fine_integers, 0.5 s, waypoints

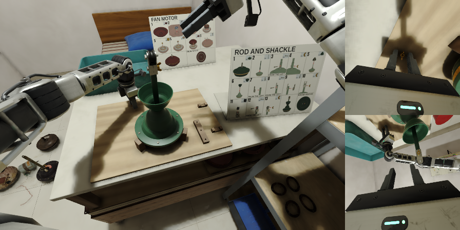R 529 35 384, -15 76 -63, -98 -20 -1, 40. L 582 272 25, 0 0 -100, -74 -67 0, 26. Base. Head 8 49. Camera 117 11 513, 65 10 -75, 15 -99 0
52853,3508,38383,-18826,15246,8969,4021,58211,27157,2510,28715,-12741,53,2578,0,0,0,1458,8510

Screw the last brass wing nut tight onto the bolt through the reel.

52854,3507,38383,-18826,15247,8967,4021,58206,27142,4617,28715,-12739,50,4,-2,7,0,1437,8504
